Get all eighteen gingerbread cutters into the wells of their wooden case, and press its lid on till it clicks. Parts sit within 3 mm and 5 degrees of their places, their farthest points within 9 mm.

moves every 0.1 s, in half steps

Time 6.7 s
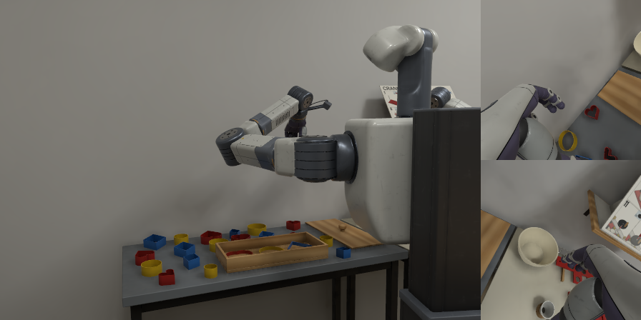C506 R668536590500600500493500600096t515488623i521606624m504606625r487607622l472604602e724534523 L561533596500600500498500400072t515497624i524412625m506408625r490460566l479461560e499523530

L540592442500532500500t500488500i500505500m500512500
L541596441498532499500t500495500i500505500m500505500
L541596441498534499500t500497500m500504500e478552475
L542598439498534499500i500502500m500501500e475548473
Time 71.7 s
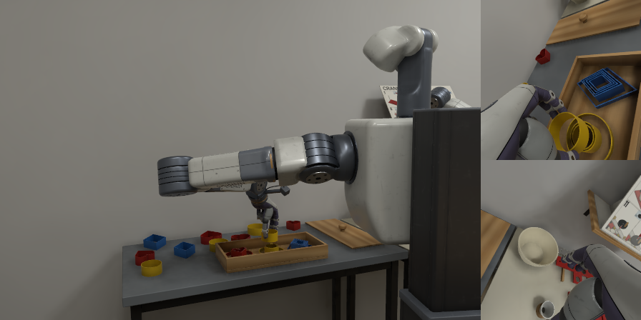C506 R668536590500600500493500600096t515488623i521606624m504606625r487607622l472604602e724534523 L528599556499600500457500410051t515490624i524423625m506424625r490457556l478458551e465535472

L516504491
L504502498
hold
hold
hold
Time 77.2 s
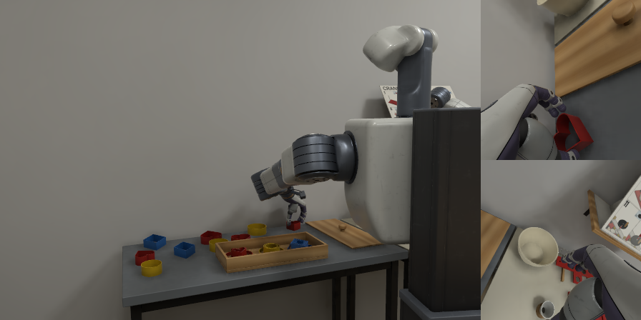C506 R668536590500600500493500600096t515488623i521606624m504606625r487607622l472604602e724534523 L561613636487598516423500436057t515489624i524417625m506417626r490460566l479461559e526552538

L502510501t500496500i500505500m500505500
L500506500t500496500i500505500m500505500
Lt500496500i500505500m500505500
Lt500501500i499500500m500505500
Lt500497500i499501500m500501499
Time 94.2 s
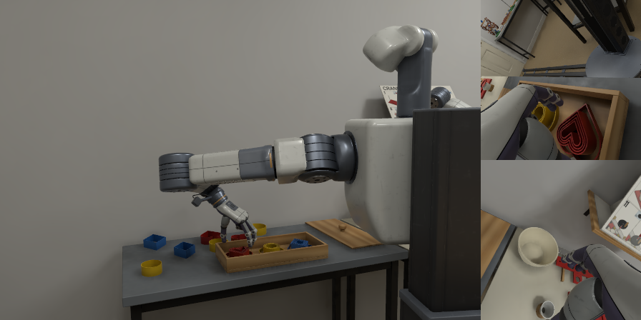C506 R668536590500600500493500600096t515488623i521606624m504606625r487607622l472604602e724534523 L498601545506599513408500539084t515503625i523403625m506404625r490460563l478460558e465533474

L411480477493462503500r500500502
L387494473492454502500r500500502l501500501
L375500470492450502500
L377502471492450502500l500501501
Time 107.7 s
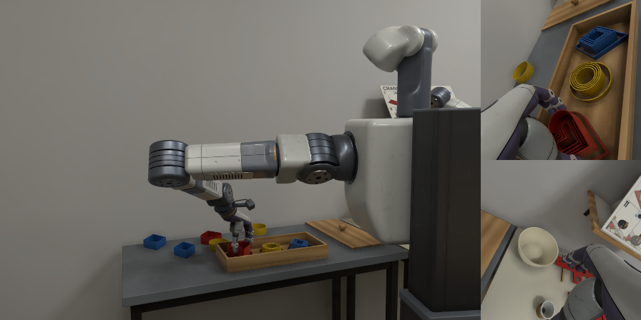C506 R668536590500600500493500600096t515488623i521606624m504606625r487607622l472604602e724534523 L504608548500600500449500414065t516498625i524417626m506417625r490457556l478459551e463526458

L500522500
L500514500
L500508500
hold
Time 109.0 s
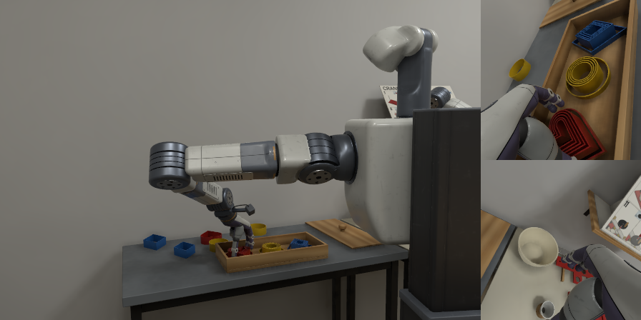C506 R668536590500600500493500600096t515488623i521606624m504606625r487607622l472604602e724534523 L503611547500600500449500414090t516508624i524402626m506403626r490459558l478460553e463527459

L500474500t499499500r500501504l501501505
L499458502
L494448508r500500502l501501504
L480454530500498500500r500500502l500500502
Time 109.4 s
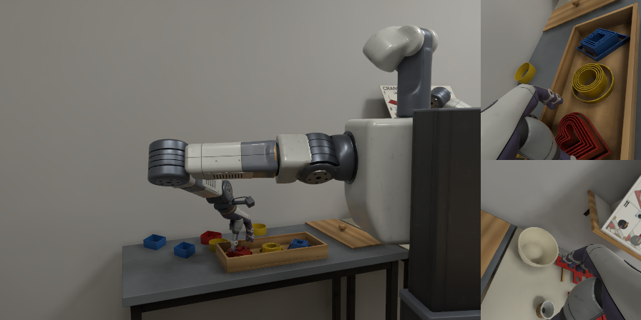C506 R668536590500600500493500600096t515488623i521606624m504606625r487607622l472604602e724534523 L503604548500600500449500414093t515507625i524399626m506399625r490460562l479461558e463525457

L461470556500496500500r500500502
L439496584500494500500r500500502l500500501
L424514603500492500500r500500502e504542576
L422522606500492500500
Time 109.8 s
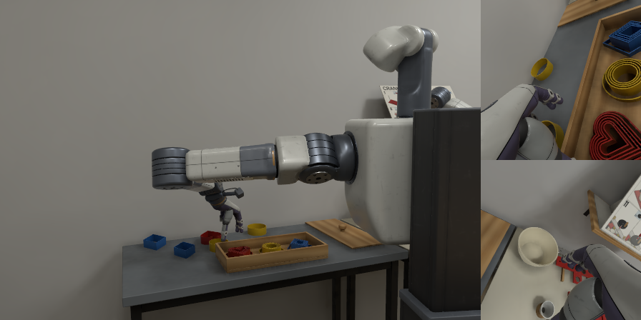C506 R668536590500600500493500600096t515488623i521606624m504606625r487607622l472604602e724534523 L492601563500600500452500412093t515507624i524399626m506399625r490460565l478461560e464530466

L428520596499494502500
L452518566499496502500
L472512537
L488508514502498501500
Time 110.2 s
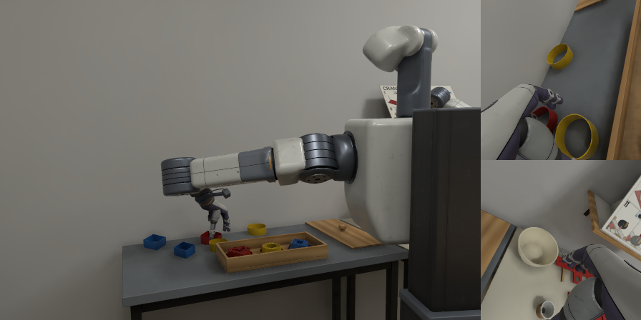C506 R668536590500600500493500600096t515488623i521606624m504606625r487607622l472604602e724534523 L482605577500600499455499411093t515507624i524399626m506399625r490460566l479461560e466537478

hold
hold
hold
L500512500t500495500i499504500m500505500
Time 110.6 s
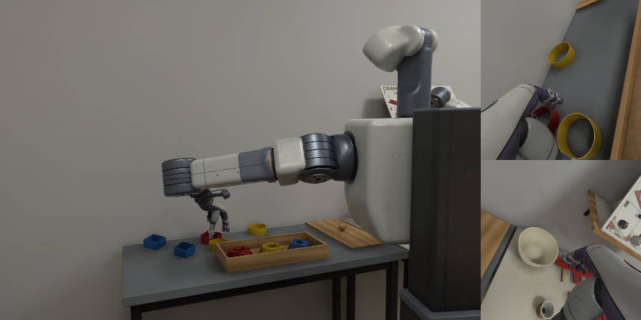C506 R668536590500600500493500600096t515488623i521606624m504606625r487607622l472604602e724534523 L481605578500600500455500411093t515507624i524399626m506399625r490460566l479461560e466537479

L500526500
L500536500t500495500i500504500m500505500
L500538500t500496500i500503500m500505500
L500532500t500495500i500503500m500505500
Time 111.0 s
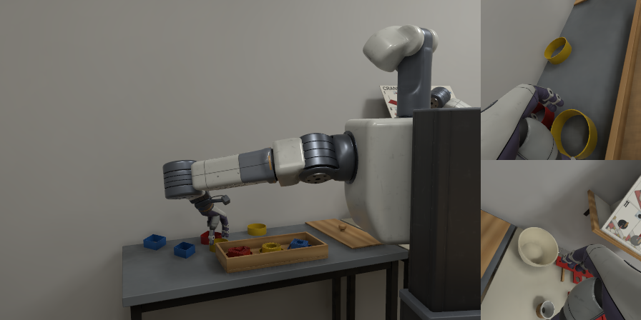C506 R668536590500600500493500600096t515488623i521606624m504606625r487607622l472604602e724534523 L481611578500600500455500411081t515501624i524404626m506405625r490460566l479461560e467539480

L500522500i500503500m500505500
L500512500t500496500i500503500m500505500
Lt500496500i500503500m500505500
Lt500495500i500503500m500505500
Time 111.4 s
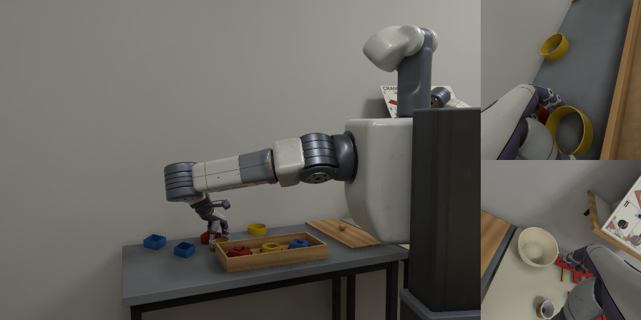C506 R668536590500600500493500600096t515488623i521606624m504606625r487607622l472604602e724534523 L481614578500600500455500411071t515496624i523409626m506412625r490460566l479461560e467540480

L500500500t500501500i500503500m501500500
Lt500501500i500503500
Li500503500
Li500503500m499500500
L500492500t500499500i500498500
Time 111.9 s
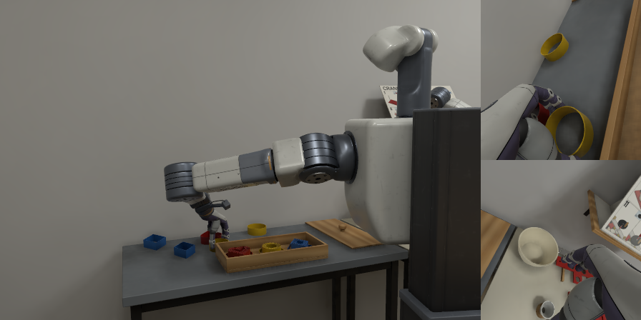C506 R668536590500600500493500600096t515488623i521606624m504606625r487607622l472604602e724534523 L481614578500600500455500411071t515497624i524412626m507411625r490460566l479461560e467540480

L500480500t500494501i500500499m499503500r500500499l500500499
L501460498t500490500i500503500m500505499r500500497l501500497
L504440498
L520428489r500500497l501499497
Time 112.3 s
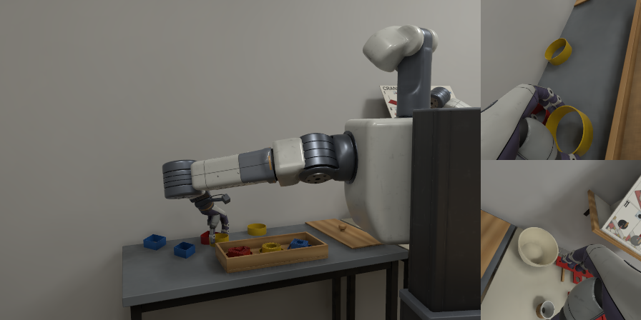C506 R668536590500600500493500600096t515488623i521606624m504606625r487607622l472604602e724534523 L482607578500600500455500411068t515495625i524411625m506412625r490460563l479461557e466538479

L546428479t500492500i500504500m500505500r500500497l501500497
L578448461l500500498
L607470447r500500497l500500498
L626494437
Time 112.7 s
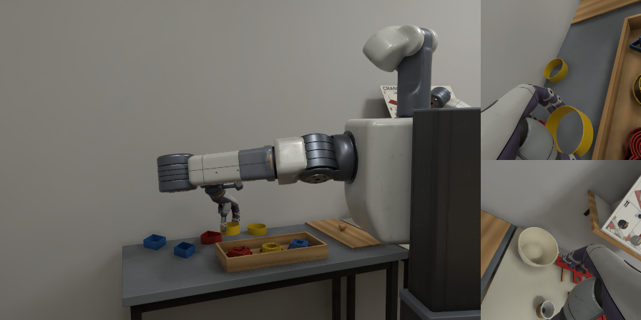C506 R668536590500600500493500600096t515488623i521606624m504606625r487607622l472604602e724534523 L495596571499600500455500411068t515495624i524412625m506412625r490460560l479460555e465533472

L633506434r500499497l500499498
L629512436
L620512442
L594512456r499499499l500499498
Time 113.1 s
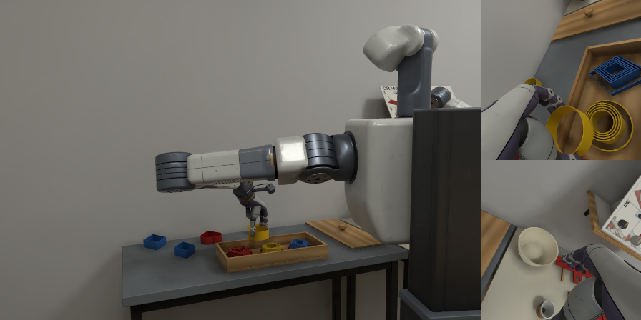C506 R668536590500600500493500600096t515488623i521606624m504606625r487607622l472604602e724534523 L520598558499600500455500411068t515495624i524412625m506412625r491459557l479460553e464533470

L561508472
L529504486
L509502494t501491500i499504500r500499499
hold
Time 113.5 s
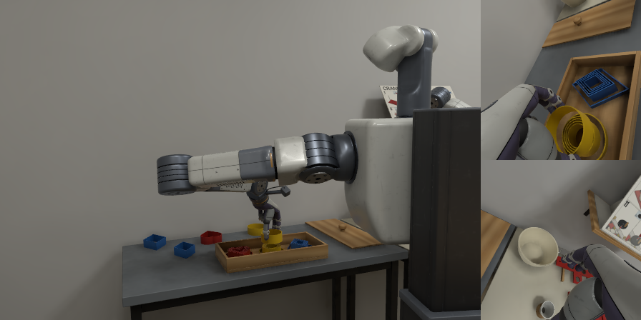C506 R668536590500600500493500600096t515488623i521606624m504606625r487607622l472604602e724534523 L529599554500600500455500411068t515495624i524412625m506412625r490458556l478459551e465534472

hold
hold
L499510502502500504500e499496504
L500520500504500508500
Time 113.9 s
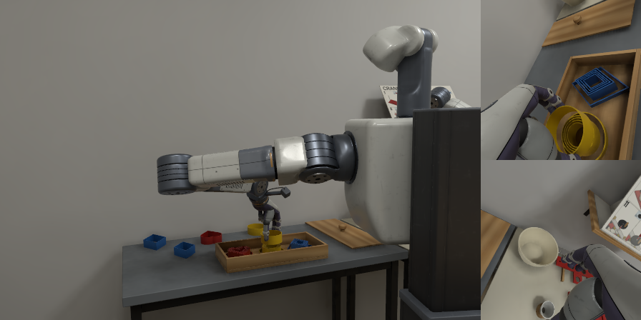C506 R668536590500600500493500600096t515488623i521606624m504606625r487607622l472604602e724534523 L529600554498600501455500411068t515495624i523412625m506412625r490458556l478459551e465534472

L502530501
L501536498501500503500
L500538500
L500534500
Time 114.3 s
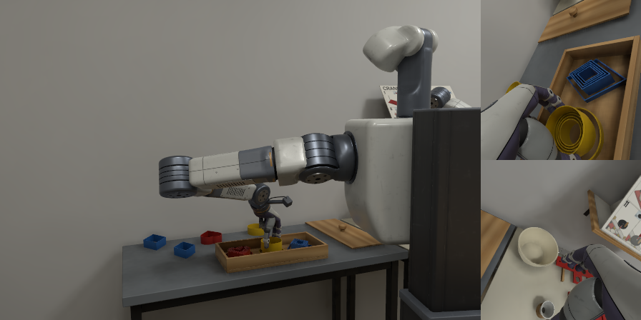C506 R668536590500600500493500600096t515488623i521606624m504606625r487607622l472604602e724534523 L529607555496600502455500411068t515495624i523412625m506412625r490458556l478459551e465536474

L500528500
L500522500
L500514500
L500508500
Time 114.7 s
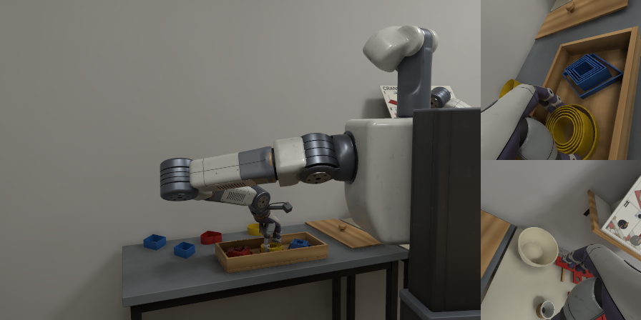C506 R668536590500600500493500600096t515488623i521606624m504606625r487607622l472604602e724534523 L529611554496600501455500411068t515495624i523412625m506412625r490458556l478459551e466538474

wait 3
L500502500t500496500i500502500m500503500
Lt499500500i500501500m500501500
Lt500502500i500498500m500498500
L500500500t500504500i500495500m500495500
L500498500t500510500i500489500m500488500r500501502l500501501
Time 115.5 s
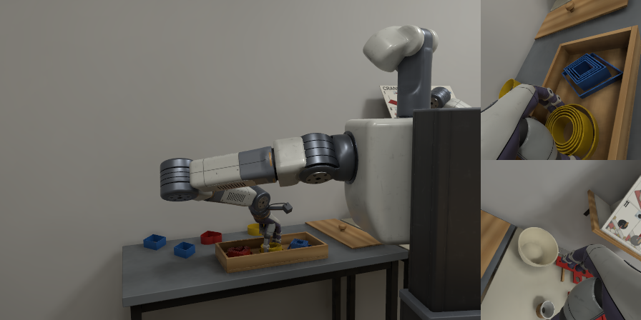C506 R668536590500600500493500600096t515488623i521606624m504606625r487607622l472604602e724534523 L529611554496600501455500411075t515499624i524408625m506409625r490458556l478459551e466538474

L500494500t500513499i500488500m500486500r500503503l501503503
L500486500r500501506l501502505
L500474500i500496500r500501504
L499458502t500501500r500500503
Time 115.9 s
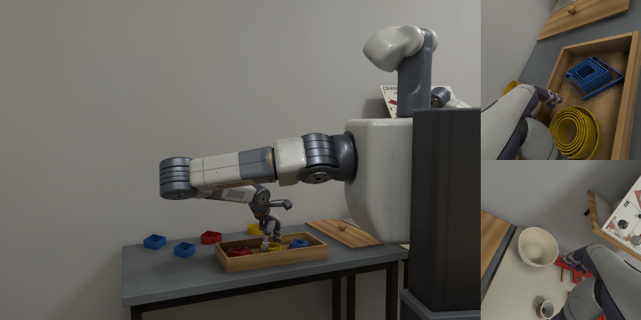C506 R668536590500600500493500600096t515488623i521606624m504606625r487607622l472604602e724534523 L529608554496600502455500410096t515510623i524396625m506396625r490460562l479461556e465537474

L494448505498494499500r500500502l500500502
L475450522499480497500r500500502
L454464539499462497500r500500502l500500502
L427482559499440497500r500500502
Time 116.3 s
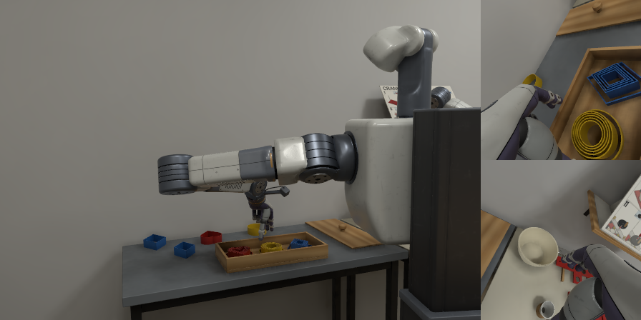C506 R668536590500600500493500600096t515488623i521606624m504606625r487607622l472604602e724534523 L522599560497600501472500404096t515510624i524398626m506396625r490460564l478461558e465534473

L411494572498426499500r500500502l501500502
L402500583500418500500
L399502586500416500500r500500501l500500501
L400504584501418498500e520524560
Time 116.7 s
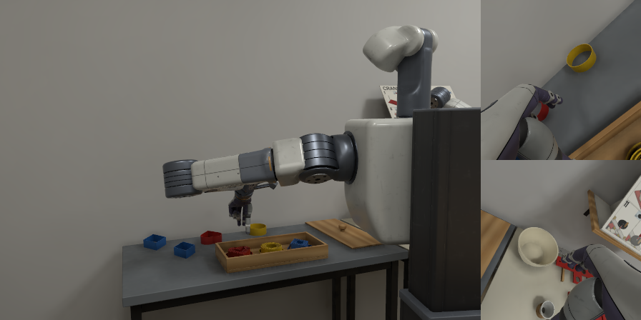C506 R668536590500600500493500600096t515488623i521606624m504606625r487607622l472604602e724534523 L503599576499600499527499404096t515510624i524398626m506396625r490460566l479461559e467538480

L398508585501416498500e526522571
L398514585502416501500e533526579
L402520583502416501500e543532588
L408524577502422501500e549530587
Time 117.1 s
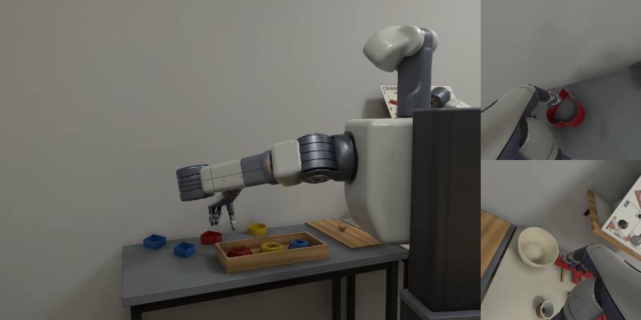C506 R668536590500600500493500600096t515488623i521606624m504606625r487607622l472604602e724534523 L483602592501600499575499434096t515510624i524398626m506396625r490460566l478461560e473543495

L418522570502432501500e553522585
L441518550501450503500
L469512527501472503500
L486506510
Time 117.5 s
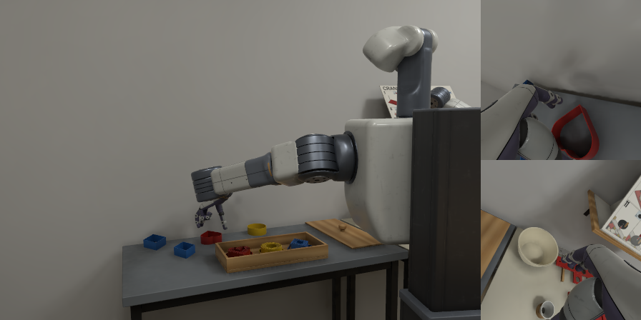C506 R668536590500600500493500600096t515488623i521606624m504606625r487607622l472604602e724534523 L473605601500600500592499460096t515510624i524398626m506396625r490460566l478461560e482547508

L496502502
hold
L500502500500500500500
hold
L500508500t500493501i500503500m500505500
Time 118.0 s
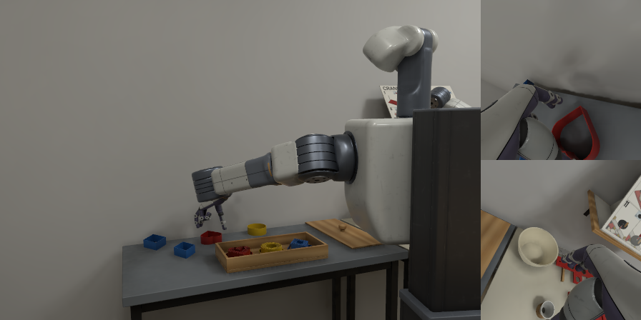C506 R668536590500600500493500600096t515488623i521606624m504606625r487607622l472604602e724534523 L473605601500600500592500460096t515510624i524398626m506396625r490460566l478461560e482547509

L501518498i500503500
L501530498t500494500i500501499m500505500
L500538500t500496500i500497498m500505500
L502534501500498500500t500496500m500505500
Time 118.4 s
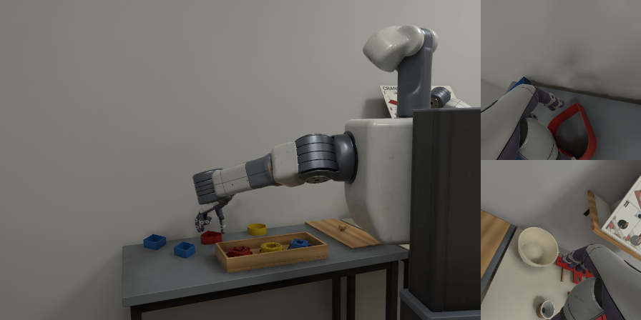C506 R668536590500600500493500600096t515488623i521606624m504606625r487607622l472604602e724534523 L473610601500600500592500460084t515502624i523405627m506402625r490460566l478461560e483549509

L500526500t500495500i501493498m500505500
L500516500t500495500i501491498m500505500
Lt500495500m500505500
L500502500t500498500i500496499m500501500
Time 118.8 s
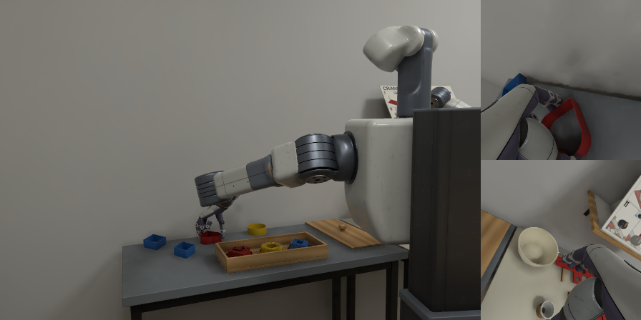C506 R668536590500600500493500600096t515488623i521606624m504606625r487607622l472604602e724534523 L473614601500600500592500461081t515498624i524398625m506407625r490460566l478461560e484551509

L500502500t500494501i500502501m500503500r500500499l501500499
Lt500491501i500504501m500504500r500500497l501500497
hold
Li500502501m500506500r500500497l501500497
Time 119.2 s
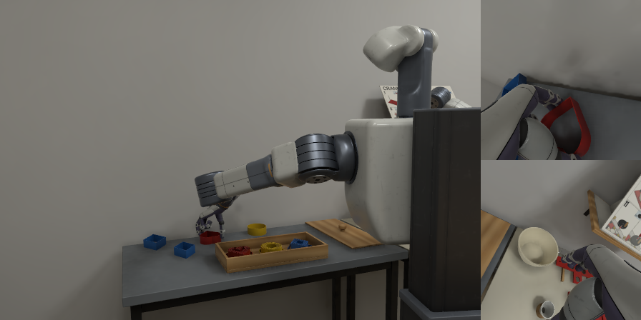C506 R668536590500600500493500600096t515488623i521606624m504606625r487607622l472604602e724534523 L473614601500600500592500461077t516496625i524401626m506406625r490460563l479461557e484551509

L500500500r500500497l501499497
L500488500t499494500
L500472500r500500497l500500498
L500450500500502500500r500500497l500500498
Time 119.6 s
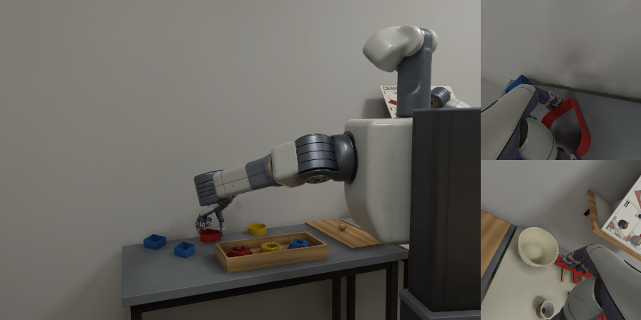C506 R668536590500600500493500600096t515488623i521606624m504606625r487607622l472604602e724534523 L473611601500600500592500461077t515496625i524401627m506406625r490460560l479461554e483550509

L502434497500506500500
L506428487500522500500
L511436476500540500500r499499498l500499499e458464452
L516458463500562500500
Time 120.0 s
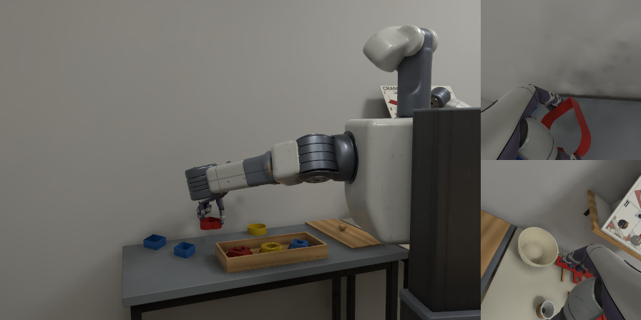C506 R668536590500600500493500600096t515488623i521606624m504606625r487607622l472604602e724534523 L474597598500600500583500444077t515496625i524401627m506406625r490460557l479460552e478544504

L520478453500576500500
L524494448500584500500r500498499l500499499
L525498447500586500500
L525500449499586497500
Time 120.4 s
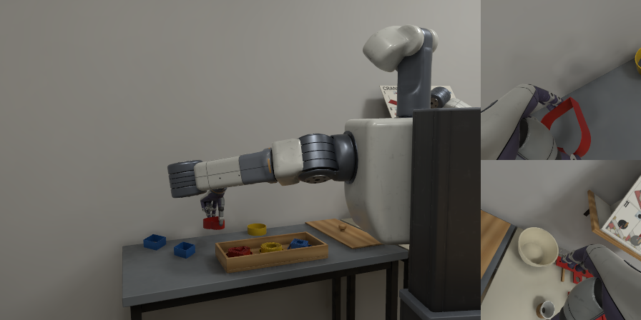C506 R668536590500600500493500600096t515488623i521606624m504606625r487607622l472604602e724534523 L479596587499600500539500408077t515496625i524401627m506406625r490458556l478459551e469539487

L525500449499588497500
L524500448501588498500
L524502448501586498500
L524500448501586498500
